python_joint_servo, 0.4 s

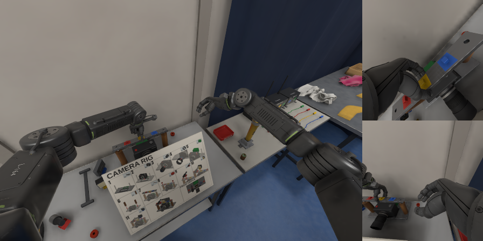R joints 66 26 -64 66 95 -48 18, 644 -22 1120, -24 64 -73, 94 34 -1, 20, tips 12 23 105, 20 55 105, 5 56 105, -9 33 56, -19 34 49. L joints 67 36 -85 66 59 -72 66, 596 270 958, -35 -10 -93, -79 -51 35, 35, tips 13 -16 104, 20 -64 105, 5 -63 105, -8 -36 47, -18 -35 43. Torso joints 881. Base. Camera 138 10 1555, 71 8 -70, 11 -99 0
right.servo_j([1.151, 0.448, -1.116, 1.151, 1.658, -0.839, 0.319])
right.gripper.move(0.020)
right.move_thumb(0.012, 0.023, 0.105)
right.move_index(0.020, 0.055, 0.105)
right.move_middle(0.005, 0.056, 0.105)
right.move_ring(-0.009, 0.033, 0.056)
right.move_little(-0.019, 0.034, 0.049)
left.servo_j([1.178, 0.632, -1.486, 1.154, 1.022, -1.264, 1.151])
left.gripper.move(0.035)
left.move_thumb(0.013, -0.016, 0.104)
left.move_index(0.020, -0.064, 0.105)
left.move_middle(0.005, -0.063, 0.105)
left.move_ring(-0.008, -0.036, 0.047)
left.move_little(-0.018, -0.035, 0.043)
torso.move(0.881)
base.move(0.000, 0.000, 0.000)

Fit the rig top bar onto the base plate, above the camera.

right.servo_j([1.151, 0.450, -1.116, 1.155, 1.658, -0.838, 0.321])
right.move_thumb(0.012, 0.023, 0.104)
right.move_index(0.020, 0.056, 0.106)
right.move_middle(0.005, 0.055, 0.105)
right.move_ring(-0.009, 0.034, 0.055)
right.move_little(-0.018, 0.034, 0.048)
left.servo_j([1.167, 0.679, -1.534, 1.326, 0.823, -1.264, 1.353])
left.gripper.move(0.020)
left.move_thumb(0.014, -0.034, 0.100)
left.move_index(0.019, -0.055, 0.104)
left.move_middle(0.005, -0.054, 0.103)
left.move_ring(-0.008, -0.035, 0.047)
